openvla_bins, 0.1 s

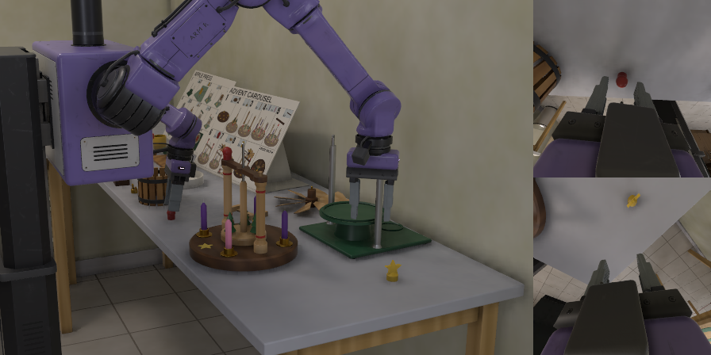R 201 68 1380, 0 97 26, 97 6 -22, 52. L -247 68 1871, -17 96 20, 28 25 -93, 48. Base. Camera 591, 0 -97 -26

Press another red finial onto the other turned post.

128 128 128 128 128 128 140 127 133 129 128 128 128 130 128 128 128
